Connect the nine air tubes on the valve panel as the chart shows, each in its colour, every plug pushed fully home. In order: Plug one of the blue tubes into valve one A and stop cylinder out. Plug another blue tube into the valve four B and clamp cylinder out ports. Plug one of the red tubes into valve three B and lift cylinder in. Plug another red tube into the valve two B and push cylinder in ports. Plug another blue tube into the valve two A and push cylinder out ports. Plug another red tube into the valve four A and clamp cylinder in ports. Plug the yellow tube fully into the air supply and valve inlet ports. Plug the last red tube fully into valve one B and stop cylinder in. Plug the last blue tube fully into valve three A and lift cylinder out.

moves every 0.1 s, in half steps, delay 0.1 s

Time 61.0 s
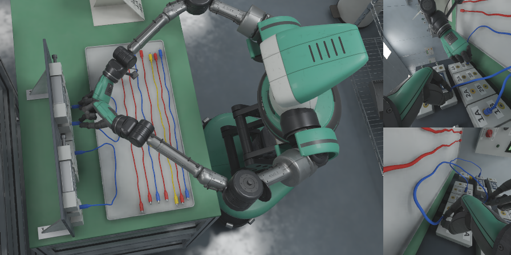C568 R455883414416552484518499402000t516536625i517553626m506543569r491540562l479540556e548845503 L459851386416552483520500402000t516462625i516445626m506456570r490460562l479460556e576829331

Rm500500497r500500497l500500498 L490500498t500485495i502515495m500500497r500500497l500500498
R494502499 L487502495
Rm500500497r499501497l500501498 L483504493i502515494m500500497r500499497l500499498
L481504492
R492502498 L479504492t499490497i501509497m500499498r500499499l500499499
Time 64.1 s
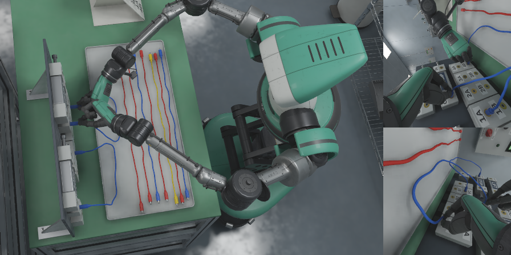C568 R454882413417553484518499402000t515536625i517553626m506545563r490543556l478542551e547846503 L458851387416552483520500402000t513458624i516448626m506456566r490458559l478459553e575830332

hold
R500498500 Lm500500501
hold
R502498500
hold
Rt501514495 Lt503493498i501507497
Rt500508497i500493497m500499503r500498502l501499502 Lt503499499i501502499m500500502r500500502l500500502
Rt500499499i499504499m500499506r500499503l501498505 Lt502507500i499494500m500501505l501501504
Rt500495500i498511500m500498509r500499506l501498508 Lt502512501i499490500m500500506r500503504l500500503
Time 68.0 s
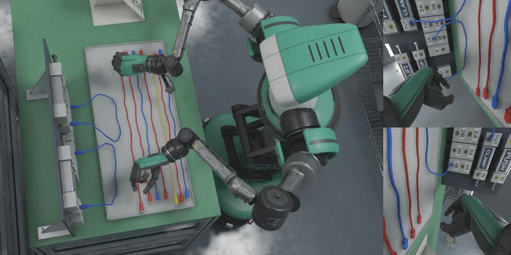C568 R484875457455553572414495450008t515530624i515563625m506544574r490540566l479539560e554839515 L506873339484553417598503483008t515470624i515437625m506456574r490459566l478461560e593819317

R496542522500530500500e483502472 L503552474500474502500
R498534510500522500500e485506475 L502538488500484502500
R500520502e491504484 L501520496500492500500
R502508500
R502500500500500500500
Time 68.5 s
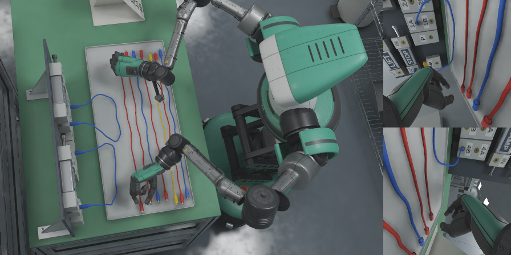C568 R484884461471554579405496468008t515530624i515563625m506544574r490540566l479539560e550840508 L507884334498553415600503500008t515470624i515437625m506456574r490459566l478461560e587825319

hold
hold
R500516500500498500500 L500516500500498500500
R502532500500496500500 L500532500500496500500
R502538500500496500500 L500538500500496500500
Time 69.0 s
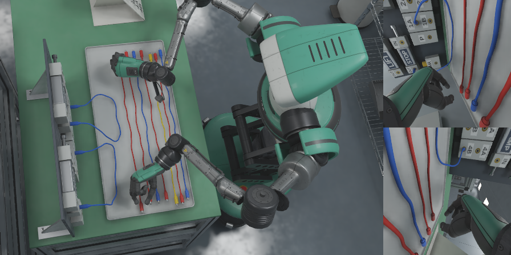C568 R484886461470554579406496467008t515530624i515563625m506544574r490540566l479539560e550841508 L507886334499553415600503501008t515470624i515437625m506456574r490459566l478461560e586825319

R502532500 L500532502
R502526500500498500500 L502526500
R502518498 L500518500e494514499
R502512500 L498512500e497520495
R500508500 L496508499e497520495
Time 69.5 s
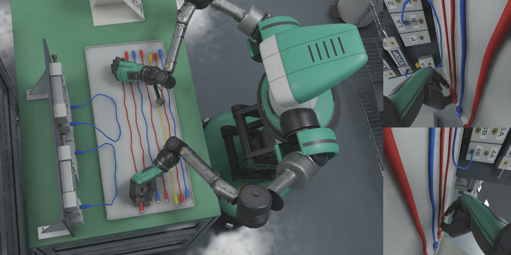C568 R484893461469554578406496465008t515530624i515563625m506544574r490540566l479539560e550844509 L507893334500553415600503502008t515470624i515437625m506456574r490459566l478461560e584829320

R498506500 L496504499e498510498
R500506500 L500506500t501500500e498508500
Rt502501500
Lt503500500
Rt503501500
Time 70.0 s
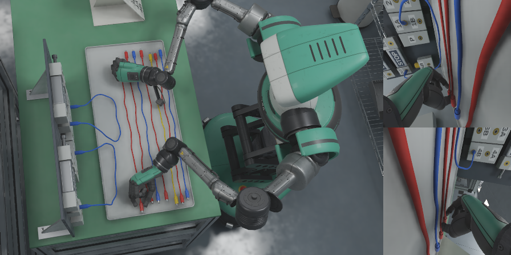C568 R484894461468554578406496465008t513530624i515564625m506544574r490540566l479539560e550844508 L506894334500553415600504502008t513469624i515437625m506456574r490459566l478461560e583832320

Lt503501500
Rt503503500i500497500 Lt502498500i500502500
Rt502505500i500495500 Lt502496500i501505500
Ri501494500 L500502500
Rt502505500i501493500 Lt502496501i501506500
R500504502t502505500i501492499 Lt501496500i501507499
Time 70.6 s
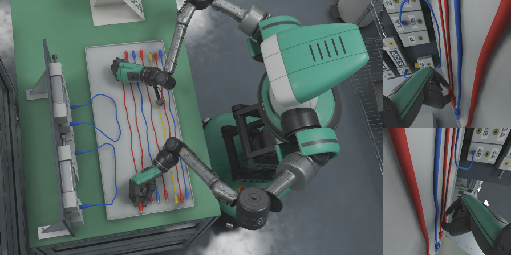C568 R484894460468553578406495465004t513534624i515562626m506544574r490540566l479539560e550844508 L506894334500553415600504502003t514466624i515439626m506456574r490459566l478461560e583832320

Rt501505500i501491499 Lt501496500i501507499
Rt501505500i501490499 Lt501498499i500504499
Rt502504498i502491497l500500499 Lt502493498i502508498m500500499r500500499l501500499
Rt502509496i502487495m500500497r500500498l500500497 Lt502488496i502513495m500500497r500500497l501500497
Rt503514495i503483493r500500497l501500497 Lt502486495i502515494
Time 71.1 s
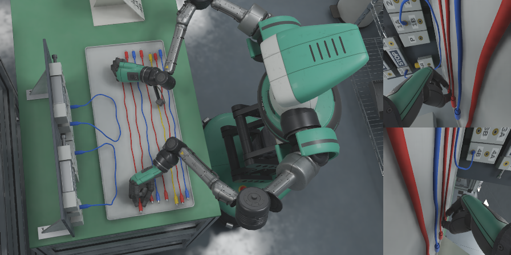C568 R484894460468553578406495465000t514536625i515559627m506544574r490540566l478539559e550844508 L506894334500553415600504502000t514464624i516441626m506456574r490459565l479461559e583832320

Rm500500497 Lt502487496i503515495m500500497r500500497l501500497
R502504502m500500497r500500497l501501498 Lm500500497r500500497l501500497
Rt502512496m500500497r500500497l501500498 L500502500m500500497
Rm500500497r500500497l500500498 Lm500500497r499500497l500500498
Rm500500497r500500497l500500498 Lm500500497r499500497l500500498
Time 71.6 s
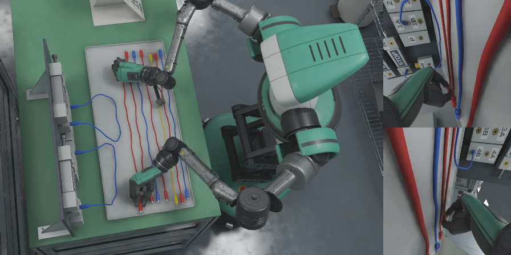C568 R484894461468553578406495465000t514537624i516558626m506544569r490540561l479540555e550844508 L506894334500553415600504502000t514463624i516442626m506456569r491460561l480461555e583832320

hold
R500502502m500500497r500501497l500501498 L500502500m500500497r500499498l500499498
R500494502 L500494500
R502484500m500500497l500501498 L502484500
R502464500t502511497i502487496r499501499 L502466500t502489497i501512496m500499498r500499499l500499499
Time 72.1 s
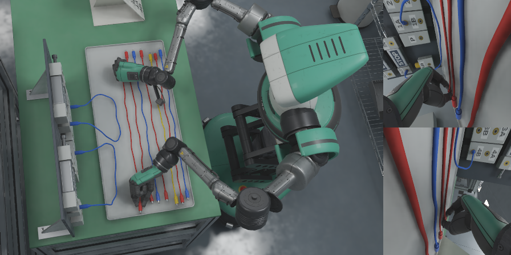C568 R484893461469554578406496465000t514536624i516557626m507544565r491541558l479541552e550844508 L506893334500553415600504502000t514463624i517442626m507456565r490459557l479460552e583832319

R502454500t501507498i501491497m500501498l500501499 L502454500t502493498i500508497
R500468500t501506498i501493498m500501500r499502500 L500466500t502494498i500506498m500499500r500498500l500499500
R500488500t501507498m500500501l500500501 L500488500m500500501r500499501l500500501
Rt502508498m500499502r500501501 Lm500501502
Rr500500501
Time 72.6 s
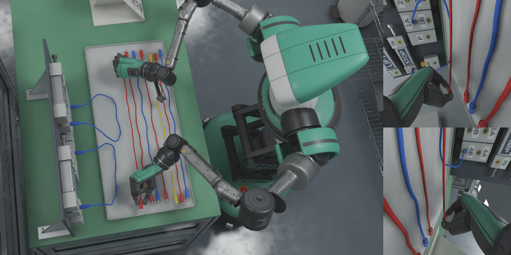C568 R484886461469554578406496465001t514535624i516557626m507545564r490542557l478541552e551842509 L506886334500553415600503502001t515464624i516442626m507455564r490458557l478459552e585830318

hold
hold
hold
R503486493500486500500 L502482502500512500500
R505474485500470500500e519484530 L503462507500526500500e536478474
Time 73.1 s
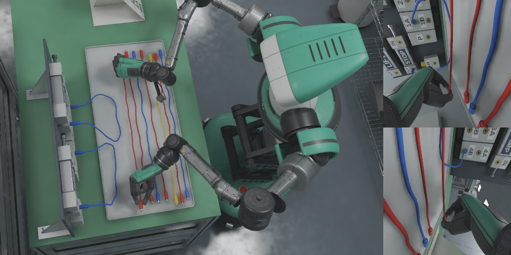C568 R484886460468554578407496464000t514535625i516557626m507544565r490542558l478541552e551842509 L506886334500553415600503501000t515464624i516442626m507456565r490458558l478459552e585830318

R509468473500462500500 L504448511500534500500e547476468
R513474464502462500500 L505448515498534500500e547478470
R512476451502462500500 L500444518500534500500
R510484447500464498500t501508498m500500501l501500501 L500446520500534498500
R511486443500464498500 L500446522500534498500t501492498i501508498r500500501l501500501
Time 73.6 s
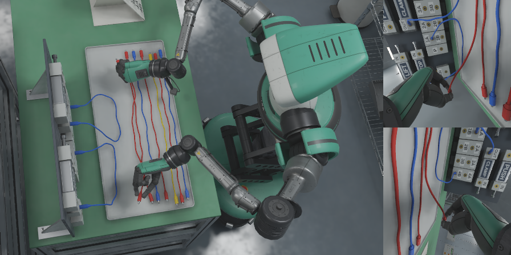C568 R486879450444552564424496435000t514535625i516557626m507544565r490542558l478541552e555838515 L505873338474553419596503472000t515464624i516442626m507456565r490458558l478459552e596824312

R514486440500462500500t501509497i501492497 L500442522498534500500t501490497i501509497r499500500l501500500
R513486435500462500500t502510497i502490497m500501499r500500499l500500499 L499440524500534500500t501489497i501511497m500499499r500500499
R513490435500462500500t502512496i502489496m500501498e499492496 L499440526500534500500t502488496i502512496m500499498l500499499e538490485
R513492431500462500500t502513496i502488496r500501498 L497442526500534500500t502487496i502513495r500499498l500499499e533492488
R511492431500462500500t502514495i502486495m500500498l500500499 L497440526500536500500t502486496e531494490
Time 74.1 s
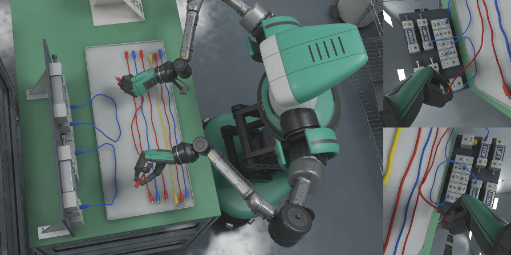C568 R489876433426552542449497414000t514536624i516557626m507545565r490542558l478541552e555837516 L504857345451552430582502444000t514464624i516443626m507455564r490458557l478458552e606822306

R510492429500462500500 L495440526500536500500t502486495m500500499l500500499e526494493
R508494430500462500500 L493440525500534500500
R505494432500462498500r500500499l500501499 L487446524500534498500
R501494431500462498500 L479446522498534498500
R495496432500462500500 L471446521498534500500
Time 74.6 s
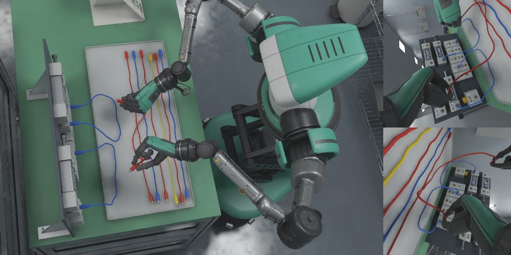C568 R490874413416552515482499402000t514536624i516557626m507545563r490543556l478542551e553836512 L501842353432552449561501421000t514464624i516442626m507455563r490457556l478458551e612821304

R486500434500464500500 L464448517500534500500
R469504439500464500500e486488467 L451454513500536500500
R450510445500464500500e486480458 L437460508500536500500
R423518469500470500500 L422470501500532500500
R408522490500480498500 L415478498500528500500
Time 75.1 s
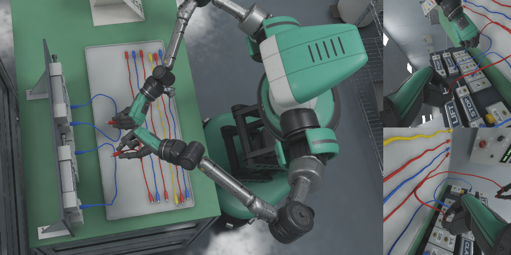C568 R483875396416553488514500401000t514536624i516557626m507545563r490543556l478542551e550833503 L488830357420552472533501406000t514464624i516442626m507455563r490457556l478458551e606820308

R419512507498490500500 L431488497500520500500e441514531
R442502513498496502500e503466466 L454496495500512502500
R460498515500498502500e496510489 L469496494500508502500
R464500515t502510497i501490497e486546508 L471498494500506502500t502489497i502511496
R464508517500498500500t502506498i501493498r500500501l501499501e487556514 L466500495500504500500t501493498i501507498
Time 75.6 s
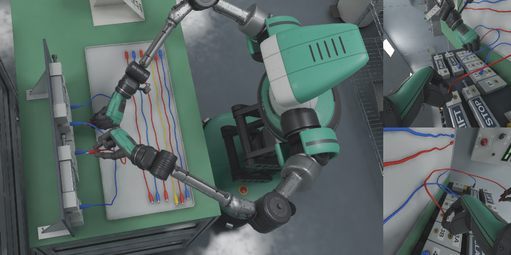C568 R466878397417552482521499402000t514536624i516557626m507545563r490543556l478542551e548827493 L473827356416552483520501402000t514464624i516442626m507455563r490457556l478458551e592823315

R466508516t502508498i501492498m500500501 L468504496500504500500t501494498i501506498m500500501r500500501l501500501
R480498510t502507498i501493498 L482498497t501493498m500501502r500501502
Rm500500502r500499501l501500501 Ll501501502
R504496499 Lm500500502
Rr500499501l500500501
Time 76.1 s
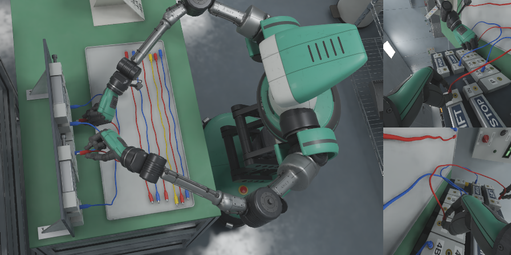C568 R460879400417552481522499402001t515536624i516558626m507545565r490542557l479541552e546837496 L468828355416552485517501402000t514464624i516442626m507456565r490458558l479459552e587825319

hold
hold
hold
hold
R498508500 L500510500
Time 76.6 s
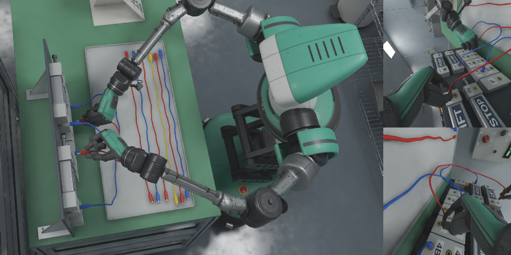C568 R460879400417552481522499402001t515536624i516558626m507545565r490542558l478541552e546837495 L468828355416552485518500402001t514464624i516442626m507455566r490458558l479459553e587825319

R494520499 L496522501
R492522498 L492526500
R490514500 L490518498
R488508500 L488508498
R488502498 L488502500
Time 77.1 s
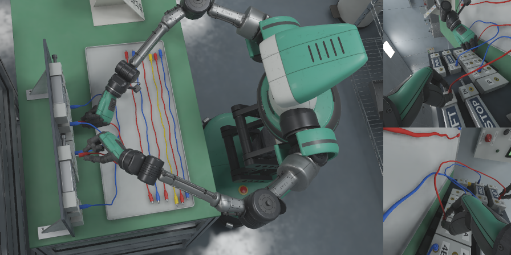C568 R458883399417552481522499402001t515536624i516558626m507545565r490542558l478541552e545840495 L466832355416552485518500402001t514464624i516442626m507455566r490458558l479459553e586827318

R486500497 L488500500
R486498497 L488500498
R492500498 L492498498
Rt500508498i502492498m500499501r500500501
Rt500509497i502490497m500499500r500501500 Lt501492498i501508498
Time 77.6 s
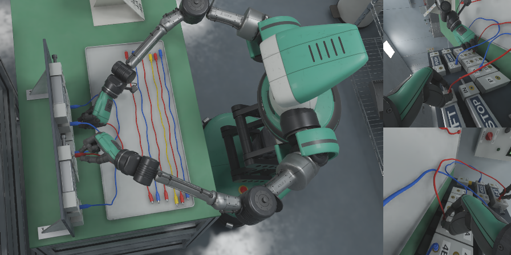C568 R456883399417552481522499402001t515536624i516558626m507545565r490542558l478541552e544844493 L464832355416552485517500402001t514464624i516442626m507455566r490458558l479459553e584828321

Rt500511497i502489497m500500499r500501499 Lt501493498i501506498
Rt500512496i501488495m500501498l500500499 Li501507498
Rt500513496i501486495m500501498r500501498 Lt501491497i501508497m500500499
Rt501514495i502485494 Lt501490497i501510497m500500498r500499499l500499499
R498500502500500498500t501515495 Lt502488496i502512496r500499498
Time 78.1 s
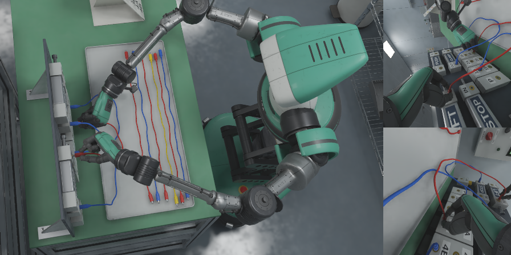C568 R456883399417552481522499402000t514536624i516558626m507545564r490543557l478541552e544844493 L463832355416552485518500402000t514464624i516442626m507455565r490458558l479459553e584828321

R496500501500498498500i503484495m500500499l501501499 L496502497t501486496i502513496l500499498
R493500503501496496500 L493502497500500498500t502485495i503515495m500500499
R491500502500496498500i503484494
R490500500i502484494 L490502498
R490502500 L491504496
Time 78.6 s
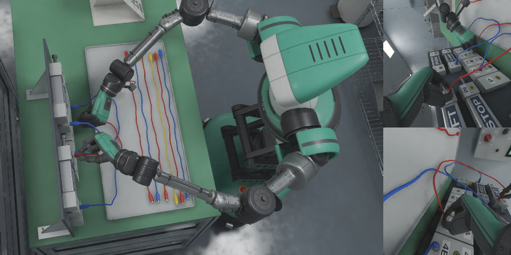C568 R455883399418554479524499403000t514536624i517557626m507545563r490543556l478542551e544846492 L463832355416553485517500402000t515463624i517443626m507455563r490457556l478458551e583828321

R490502500 L489504496
hold
R490502500
hold
hold
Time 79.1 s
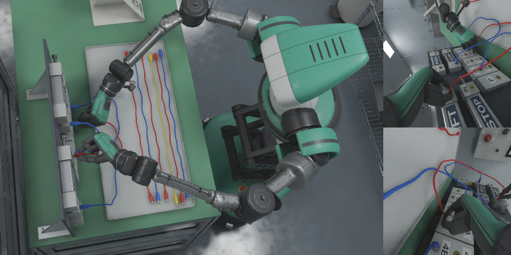C568 R455883399418554479525499403000t514536624i516557626m507545563r490543556l478542551e544847492 L463832355416553485517500402000t515463624i517442626m507455563r490457556l478458551e582828322

R494502501t501511496i501488496 L491504496500500498500
R496502499t500504499i500496499 L489502496501500496500
R496502499t500499500i500501500
R498500500500502500500t500499500
R506502499502508502500t500498500i500502500
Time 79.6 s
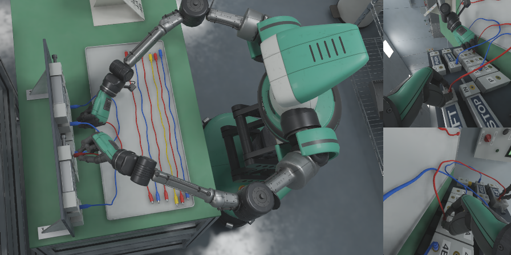C568 R455883399418554479524499403002t514535624i516559627m507545563r490543556l478542551e544847492 L462832355417554486517500401000t515463624i517442626m507455563r490457556l478458551e582828323

R514504501500512502500t500498500i500502500
R512504502t501495500i500506499m500500502r500499501l500499501
R504504503i499505499r500500503e504476499
Rt501498500i499503499m500499507r500499504l501498505e501488496
Ri499500500m500497506r500497505l500499503
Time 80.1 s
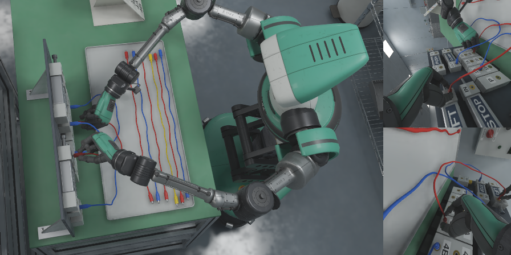C568 R458883399417553483519499402010t515530624i516564626m507545565r490543558l478541552e545838492 L462832355417554486517500401000t516463624i517442626m507455563r490457556l478458551e582828323

Rm499499506r500498506l500499506
Rm499500505l500499504
Rl501499504
Rr500500502
R496504499
Rm500500501
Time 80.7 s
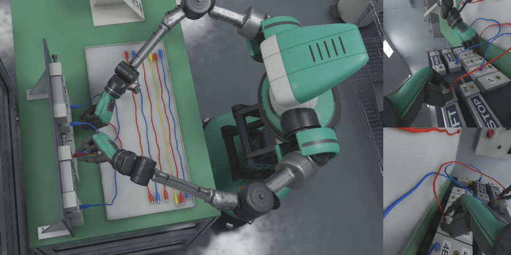C568 R458883399417553483519499402008t515530624i515564626m506543573r490541565l479539559e545838492 L462832355417554486517500401000t516463624i517442626m507455563r490457556l478458551e582828323

hold
R496502499
hold
hold
L491504494
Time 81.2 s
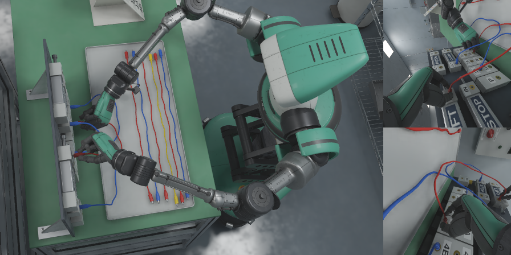C568 R457884399417553483519499402008t515530624i515564626m506543574r490540566l479539559e545838492 L462832355417554486517500401000t516463624i517442626m507455563r490457556l478458551e582828323

L487506493
R496502499 L485506493t501487496i501514495
L483506493
L481506492
R496504499 L485506493
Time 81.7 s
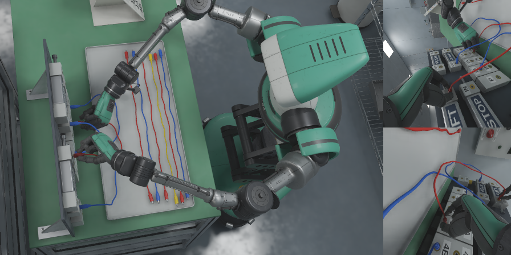C568 R457883399417553483519499402008t515530624i515564626m506543574r490540566l479539559e545839492 L461832354417554486517500401000t516463624i517442626m507455563r490457556l478458551e581828324

L489506494
hold
hold
hold
L487508493
R494504499 L483510493
